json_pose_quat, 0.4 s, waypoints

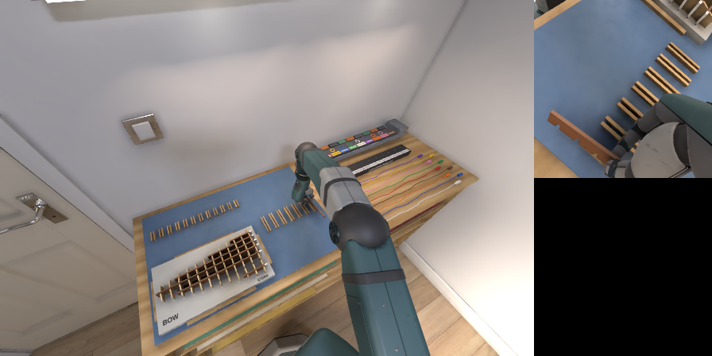R 430 512 868, 54 -21 -82, -82 11 -57, 0, tips 15 38 124, 17 56 125, 6 44 68. Base. Head 52 49. Camera -11 235 1562, 41 52 -75, 78 -62 0
{"arm": {"position": [0.430, 0.512, 0.868], "rotation": [0.147, -0.611, 0.732, -0.264], "gripper": 0.000, "thumb": [0.015, 0.038, 0.124], "index": [0.017, 0.056, 0.125], "middle": [0.006, 0.044, 0.068]}, "base": [0.000, 0.000, 0.000], "head": [0.900, 0.849]}

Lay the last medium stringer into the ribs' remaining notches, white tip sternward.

{"arm": {"position": [0.427, 0.512, 0.883], "thumb": [0.016, 0.039, 0.124], "index": [0.017, 0.055, 0.124], "middle": [0.006, 0.043, 0.069]}}
